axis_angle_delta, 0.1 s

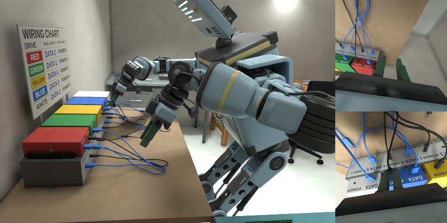R 619 -163 932, 52 0 -86, 0 100 0, 10. L 451 391 1003, 49 1 -87, 0 100 1, 28. Base. Camera 458 948 1288, -11 -93 -34, -99 10 5

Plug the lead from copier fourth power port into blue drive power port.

right position: 0.5 0.0 0.0; rotation: 0.08 -0.95 0.29 0.1; gripper: 0.0
left position: 0.0 0.0 0.0
base: 0.0 0.0 0.0
